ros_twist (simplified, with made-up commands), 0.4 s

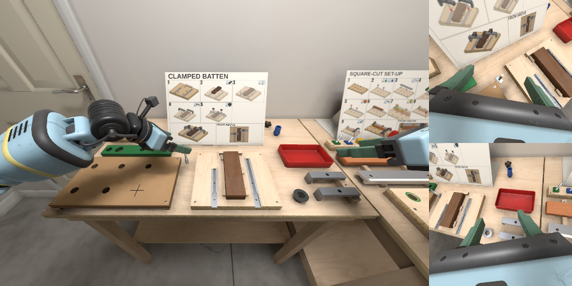R 472 -341 188, 67 26 -70, 37 -93 0, 72. L 593 129 107, 51 -49 -71, -70 -72 0, 110. Base. Head 0 40. Camera 216 0 420, 77 0 -64, 0 -100 0

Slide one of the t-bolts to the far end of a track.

right_twist: {linear: {x: 0.000, y: 0.000, z: 0.000}, angular: {x: 0.00, y: 0.00, z: 0.00}}
right_gripper: {position: 0.072}
left_twist: {linear: {x: 0.000, y: -0.002, z: -0.066}, angular: {x: 0.00, y: -0.02, z: 0.00}}
left_gripper: {position: 0.052}
cmd_vel: {linear: {x: 0.000, y: 0.000}, angular: {z: 0.000}}
head: {pan: 0.00, tilt: 0.00}
